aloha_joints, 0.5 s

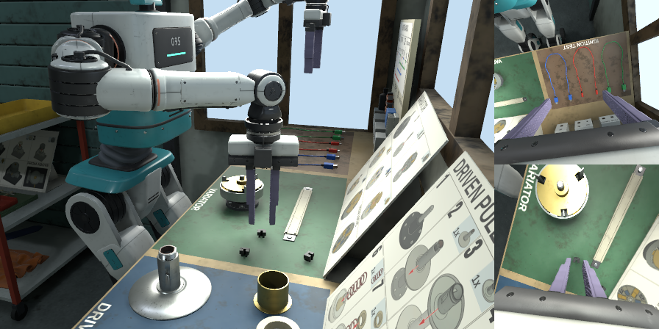R joints 82 53 -88 98 -95 87 -62, 478 -279 845, 0 0 -100, 96 28 0, 29. L joints 129 51 -110 91 -66 100 -142, 460 300 1081, 0 0 -100, 0 100 0, 128. Torso joints 325. Base. Camera 680 -951 1217, -31 89 -35, 94 33 0
[2.255, 0.882, -1.927, 1.590, -1.145, 1.751, -2.472, 1.00, 1.433, 0.923, -1.528, 1.704, -1.662, 1.515, -1.074, 0.23, 0.325, 0.000, 0.000, 0.000]

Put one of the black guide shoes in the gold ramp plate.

[2.256, 0.882, -1.927, 1.590, -1.145, 1.751, -2.472, 1.00, 1.388, 0.919, -1.545, 1.697, -1.698, 1.463, -1.093, 0.23, 0.325, 0.000, 0.000, 0.000]
